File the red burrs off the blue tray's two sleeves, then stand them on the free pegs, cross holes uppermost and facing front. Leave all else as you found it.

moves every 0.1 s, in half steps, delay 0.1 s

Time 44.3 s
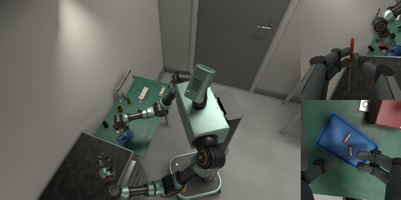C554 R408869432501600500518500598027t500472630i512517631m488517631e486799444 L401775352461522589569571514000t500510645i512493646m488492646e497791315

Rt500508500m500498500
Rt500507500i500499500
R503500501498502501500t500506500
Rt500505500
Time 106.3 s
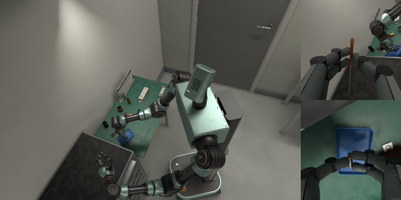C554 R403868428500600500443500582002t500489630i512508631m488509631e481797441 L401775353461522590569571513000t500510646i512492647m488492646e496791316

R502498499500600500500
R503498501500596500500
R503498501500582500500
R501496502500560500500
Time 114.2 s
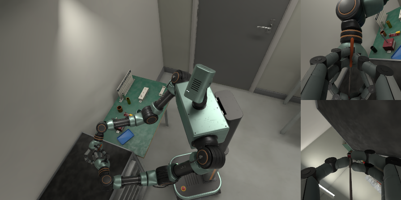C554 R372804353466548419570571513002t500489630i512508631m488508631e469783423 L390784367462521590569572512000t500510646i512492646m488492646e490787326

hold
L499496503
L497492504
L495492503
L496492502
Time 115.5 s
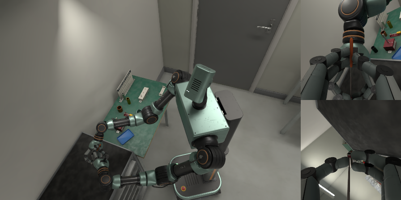C554 R372804354466548419569571513002t500489630i512508631m488508631e469783423 L389782367462522590569571512000t500510646i512492647m488493646e489786326

L513510502
L513508502
L509504504
hold
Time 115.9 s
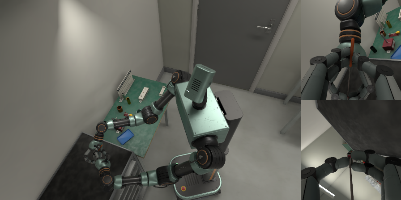C554 R372804353466548419570571513002t500489630i512508631m488508631e469783423 L391785367462521590569572512000t500510646i512493646m488492646e491788326

L503498505
hold
L502498504
L499498503
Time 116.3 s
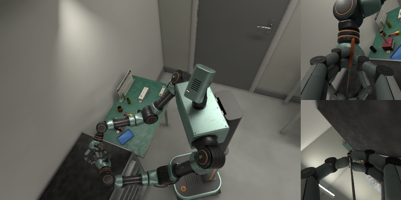C554 R372804354466548419570571513002t500489630i512508631m488508631e469783423 L391785368462522590569572512000t500510646i512493646m488492646e491788327

L496494502
L494490501
L493488499
L493486499
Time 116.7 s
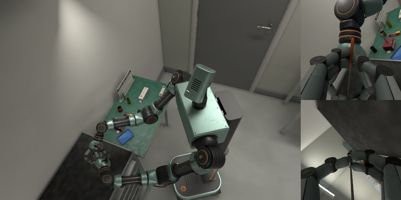C554 R372804354466548419569571513002t500489630i512508631m488508631e469783423 L390784368462522590569572512000t500510646i512493646m488492646e490787327

L496490497
L504492498
L505496497
hold
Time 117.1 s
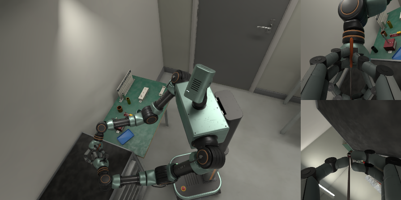C554 R372804353466548419569571513002t500489630i512508631m488508631e469783423 L389782367462522590569571512000t500510646i512492646m488493646e489786326

L504498498
L504498498
L508502498
L512508501
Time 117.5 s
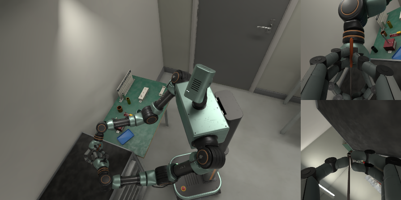C554 R372804354466548419570571513002t500489630i512508631m488508631e469783423 L389783367462522590569571512000t500510646i512492646m488493646e489786326

L514510501
L514508504t500491495i500507497m500507497
Lt500491495
L505500504i500507497
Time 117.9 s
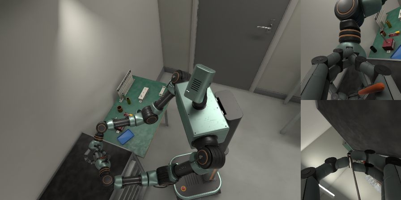C554 R372804353466548419569571513002t500489630i512508631m488508631e469783423 L391785367462522590569571512000t500503643i512497645m488497645e491788326

L503498505m500507497
hold
L502498504
L499498503t500496498i500503499m500503499
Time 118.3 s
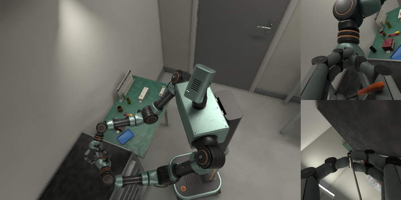C554 R372804354466548419570571513002t500489630i512508631m488508631e469783423 L391785368462522590569571512000t500503643i512497645m488497645e491788327

L496494502t500502501i500498501m500498501
L493490499m500499501
L496490497
L502492495
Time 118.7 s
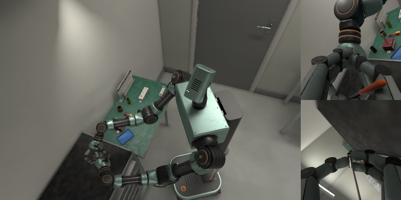C554 R372804354466548419569571513002t500489630i512508631m488508631e469783423 L390784368462521590569572512000t500505644i512495645m488495646e490787327

hold
hold
hold
hold
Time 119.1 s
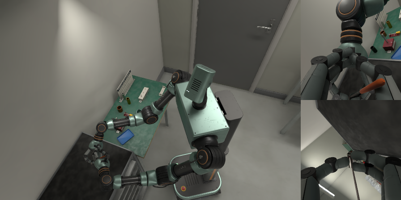C554 R372804353466548419569571513002t500489630i512508631m488508631e469783423 L390784367462521590569571512000t500505644i512495646m488495646e490787326

R503500501 L503500501
R504502500 L504504500
R506506499 L505508497496504500500
R508510498 L505512497493506499500
R508514498 L505518497491508500500
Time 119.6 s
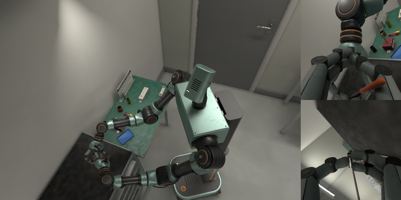C554 R372805353466548419569571513002t500489630i512508631m488508631e469783422 L390785367463523590569572510000t500505644i512495646m488495646e489786326

R509516500 L510522497491508500500
R511520499 L510526497489510501500
R512524498 L512530496488512502500
R512524496 L512532493485512501500
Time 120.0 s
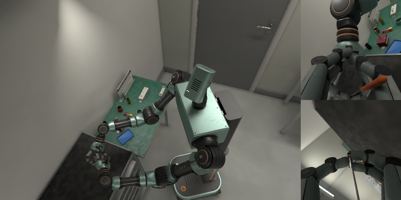C554 R373809353466548419570571513002t500489630i512508631m488508631e470784422 L391790366468528590569572502000t500505644i512495646m488495646e488785325

R512526496 L512534493483514502500
R512528498 L513536495482516505500
R512528498 L515538494480516506500
R512528498 L517538493479516507500
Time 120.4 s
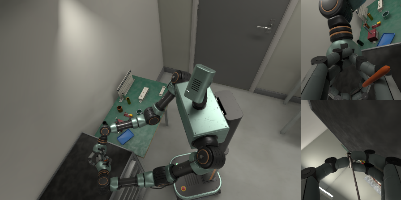C554 R376816352466548419570571513002t500489630i512508631m488508631e472786422 L394799365478539589567573485000t500505644i512495646m488495646e486783324

R514528497 L519538492480516508500
R514528497 L519538492480516508500
R512526496 L519538492478518509500
R512526496 L519536492476520510500
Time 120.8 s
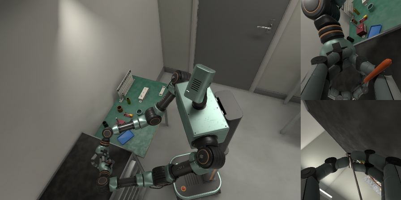C554 R378822351466548419569571513002t500489630i512508631m488508631e474787422 L397807363485551585560573466000t500505644i512495646m488495646e485782325

R512524498 L520534492478518509500
R511522499 L521532489478520509500
R510518497 L523530488478520509500
R510516497 L522526486478522509500
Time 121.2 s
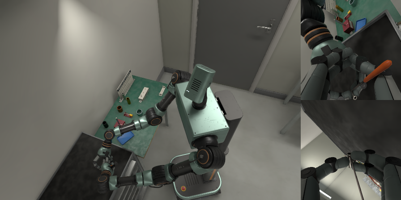C554 R379827351466548419569571513002t500489630i512508631m488508631e475788422 L401815360493563577549570447000t500505644i512495646m488495646e485782326

R508512498 L521524484478522509500
R507508501 L519518485480522508500
R505504502 L516514487481520508500
L510506493487514505500
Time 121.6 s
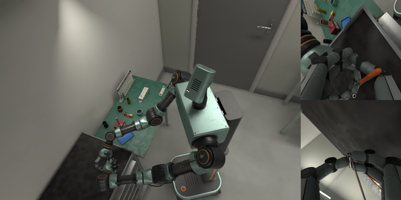C554 R380830350466548419570571513002t500489630i512508631m488508631e475788422 L405821357500574567535563431000t500505644i512495646m488495646e485782327

R503498501 L505500497
hold
hold
hold
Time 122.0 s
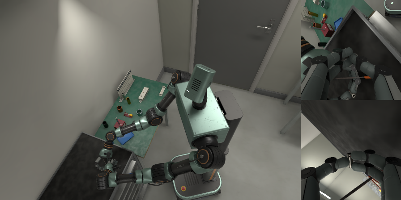C554 R380831350466548419570571513002t500489630i512508631m488508631e475788422 L406821356502577564531561427000t500505644i512495646m488495646e484781328

hold
hold
L502500499499506507500
L500502496499512514500t500503501i500497501m500497501
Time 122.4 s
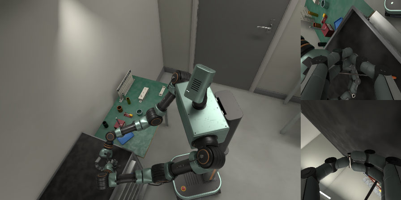C554 R380830350466548419569571513002t500489630i512508631m488508631e475788422 L406821356501577564531561427000t500505644i512495646m488495646e484781328

L499502489495518521500t500508501i500492501m500492501
L500502487495524525500t500511501i500490501m500489501
L499504485494526528500t500509501
L499506485493528529500
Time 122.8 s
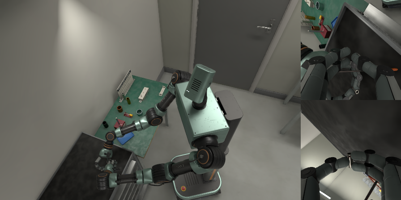C554 R380830350466548419569571513002t500489630i512508631m488508631e475788422 L405822354499578562513562422005t500512645i512489646m488490647e485782327

L499504485493528529500
L499502485493528529500
L499502485493528529500
L499504485492528527500
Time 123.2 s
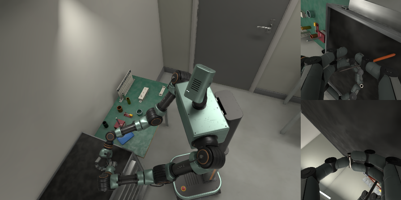C554 R380830350466548419569571513002t500489630i512508631m488508631e475788422 L404824350494581558482556419015t500517646i512485647m488484647e487784327

L499504485490528528500
L497502486489528526500
L499502485489530526500
L499500485491530525500
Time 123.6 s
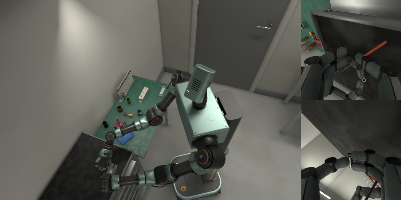C554 R380830350466548419569571513002t500489630i512508631m488508631e475788422 L403825347490584554455544422015t500517646i512485647m488484647e488785326

L499502485491530525500
L499502485489530526500
L501502484488530524500
L501502484488530524500
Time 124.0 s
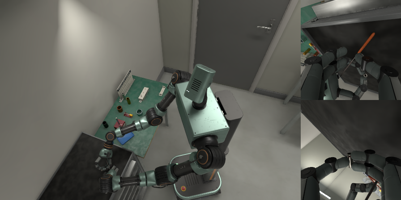C554 R380830350466548419569571513002t500489630i512508631m488508631e475788422 L402826344486585550433529432015t500517646i512485647m488484647e489786326

L499500485488530524500
L499500485487530523500
L499500485488528520500
L501504488490524519500
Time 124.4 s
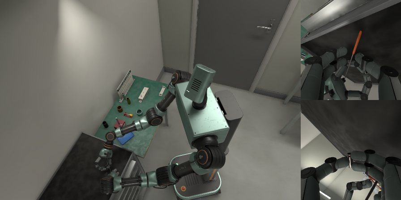C554 R380830350466548419569571513002t500489630i512508631m488508631e475788422 L401826340482587546416510447015t500517646i512485647m488484647e490787325

L499512498491518514500
L497520506493512508500
L495522512497506504500
L497522511
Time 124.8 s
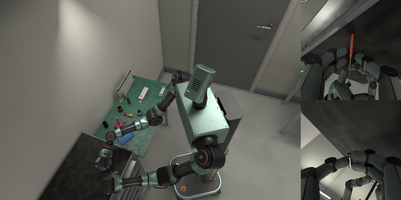C554 R380830350466548419569571513002t500489630i512508631m488508631e475788422 L401829339480588543410501457015t500517646i512485647m488484647e491788326

Rt500507495m500496499 L500514509
hold
hold
hold
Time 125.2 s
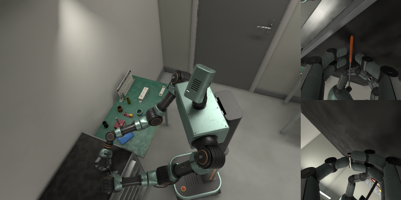C554 R380830350466548419569571513002t500489630i512508631m488508632e475788422 L400833341480588544410500457015t500517646i512485647m488484647e491788327

L502502504
L502506508
L500510509
L499510507
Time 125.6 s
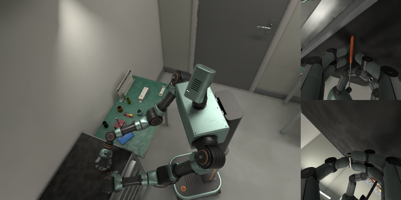C554 R380830350466548419569571513002t500489630i512508631m488508632e475788422 L400833341480588544410500457015t500517646i512485647m488484647e491788327

L500506504
L502504504
hold
hold
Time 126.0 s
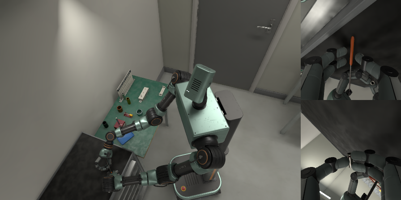C554 R380830350466548419569571513002t500489630i512508631m488508632e475788422 L399836343480588544410500457015t500517646i512485647m488484647e490787328

L503498501t500495500i500504500m500505500
Li500505500m500506500
Lt500495500i500505500
Lt500495500i500505500m500506500
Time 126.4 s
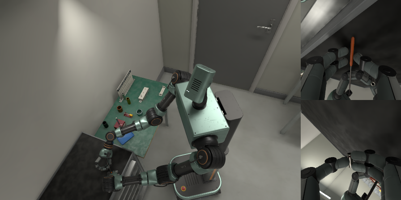C554 R380830350466548419569571513002t500489630i512508631m488508632e475788422 L399836343480588544410500457007t500513646i512488647m488488647e490787328

Lt500495500i500505500m500506500
Lt500499500i500505500m500503500
Lt500498499i500502499m500503499
Lt500494497i500503498m500505497
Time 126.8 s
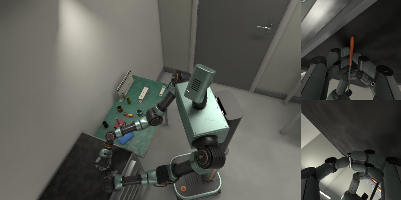C554 R380830350466548419569571513002t500489630i512508631m488508632e475788422 L399836343480588544410500457003t500511646i512492647m488491648e490787328

Lt500490495i500505497m500507496
Rm500496497 Lt500489495i500506497
Lt500490496
Li500507497
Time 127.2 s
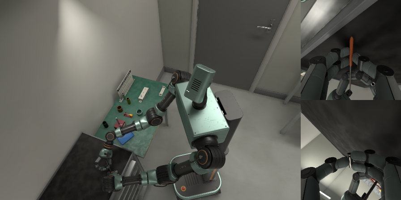C554 R380830350466548419569571513002t500489630i512508631m488509631e475788422 L399836343480588544410500457001t500510645i512491647m488492647e490787328

hold
hold
Lt500496498i500503499m500504499
Lt500500499i500500501m500501500
Lt500502500i500498500m500498500
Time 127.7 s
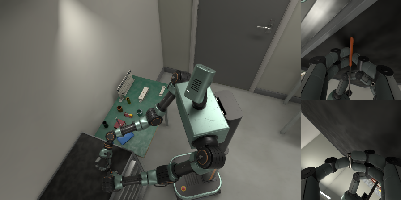C554 R380830350466548419569571513002t500489630i512508631m488509631e475788422 L399836343480588544410500457001t500510645i512491647m488491647e490787328

Lt500503500i500497500m500497500
Lt500503500i500496499m500496499
Lt500503500m500496500
hold
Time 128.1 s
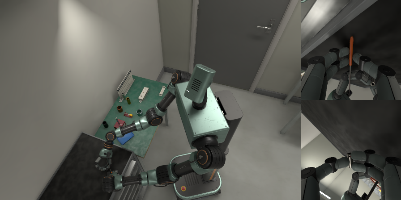C554 R380830350466548419569571513002t500489630i512508631m488509631e475788422 L399836343480588544410500457008t500513645i512488647m488488646e490787328

hold
hold
L504496500
hold
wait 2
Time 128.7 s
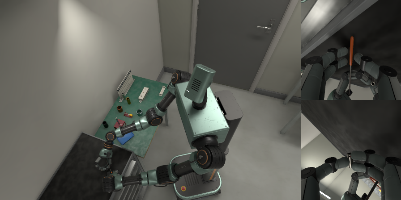C554 R380830350466548419569571513002t500489630i512508631m488509631e475788422 L400835343480588544410500457011t500515646i512486646m488486647e491788328

Lt500495500i500505500m500505500
hold
Lt500495500m500506500
Lt500495500i500505500m500506500
Lt500499500i500501500m500501500
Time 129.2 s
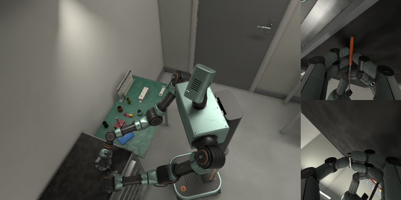C554 R380830350466548419569571513002t500489630i512508631m488509631e475788422 L400835342480588544410500457003t500511646i512490647m488491647e491788328

Lt500496498i500503499m500503498
Lt500492496i500505497m500505497
Lt500490495i500506497m500507496
Lt500491496
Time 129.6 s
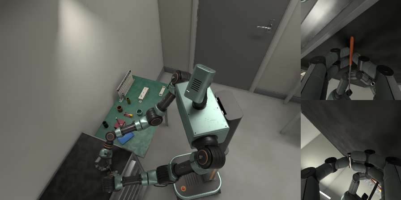C554 R380830350466548419569571513002t500489630i512508631m488509631e475788422 L400835342480588544410500457002t500510646i512491646m488491647e491788328

Li500506497m500507497
hold
hold
L504492495496500500500
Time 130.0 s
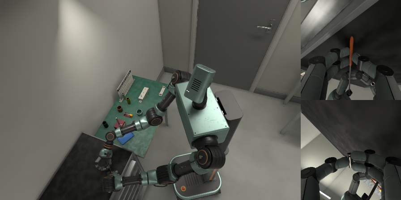C554 R380830350466548419569571513002t500489630i512508631m488509631e475788422 L399835342480588544410500457001t500509645i512491646m488491646e491788328

L509486486493500499500
L515482476489500497500
L520482465487498493500
L523480454484498491500
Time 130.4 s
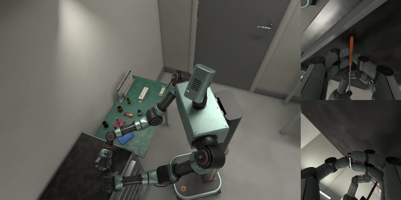C554 R380830350466548419569571513002t500489630i512508631m488509631e475788422 L401833339481590538410499457001t500509645i512491646m488491646e491788327

L525480448481496490500
L518476461491486491500
L510476481503476492500
L502478499512470493500
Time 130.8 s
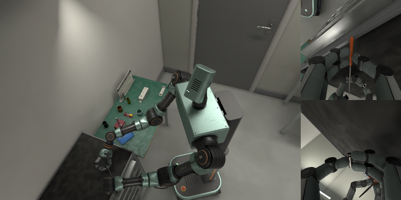C554 R380830350466548419570571513002t500489630i512508631m488509631e475788422 L405829330485594530413502451001t500509645i512491646m488491646e492788325

L496480514518468495500
L493480517520466496500
L494478519521466493500
R501492502 L493476517523466492500
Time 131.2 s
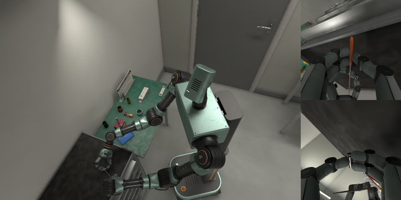C554 R380830350466548419569571513002t500489630i512508631m488509631e475788422 L404825332481590539429514431001t500509645i512491646m488491646e492789323

R501488502 L493476517523468492500
R499484503 L495476516523468492500
R497482504 L496474518524468490500
R496478505 L496474518524468490500
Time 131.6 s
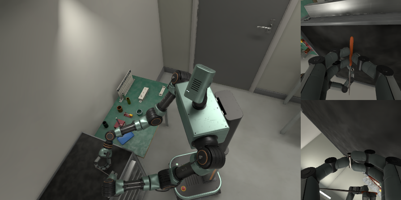C554 R380828350466548419569571513002t500489630i512508631m488509631e475788422 L402820336476584548449531420001t500509645i512491646m488491646e493789322

R496474505 L496472518524470490500
R496472505 L498472517526470489500
R494470505 L497472515527472486500
R491468505 L497472515527472486500
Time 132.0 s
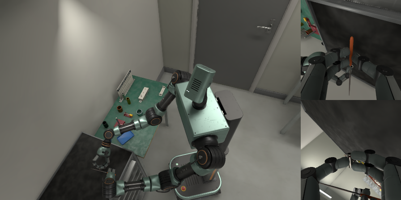C554 R378824351466548419570571513002t500489630i512508631m488509631e475788422 L401815339472578556467547418001t500509645i512491646m488491646e493789321

R491466505 L497470515525474487500
R493464504 L499468516526474484500
R494464505 L499466516527474483500
R492464506 L499468516527476483500
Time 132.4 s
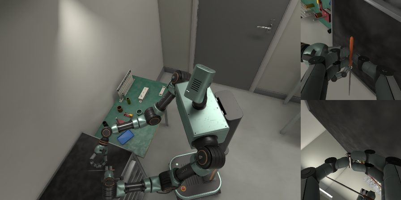C554 R376817352466548419569571513002t500489630i512508631m488509631e473786422 L400809342468570564489564424001t500509645i512491646m488491646e494790320

R492466506 L499468514527478483500
R491464505 L499466514528478481500
R494470505 L500464513528478481500
R496472505 L503464514528480481500
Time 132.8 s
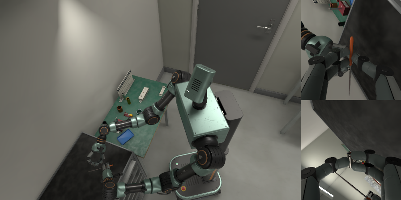C554 R374810353466548419569571513002t500489630i512508631m488509631e470784422 L399801346465559572512580441001t500509645i512491646m488491646e494790318

R496474505 L503464514528480481500
R497476504 L502464512527482479500
R497480504 L504464512529482478500
R497484504 L504464512529484478500
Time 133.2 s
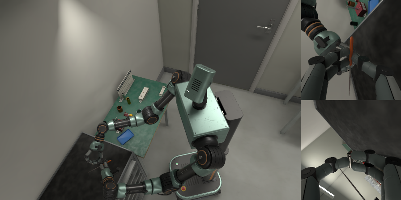C554 R372805353466548419569571513002t500489630i512508631m488509631e469783423 L399794349463549579532586461001t500509645i512491646m488491646e495790317

R499486503 L504464512531484477500
R501490502 L504460512530486475500
L507462512530488475500
L506460511530488475500
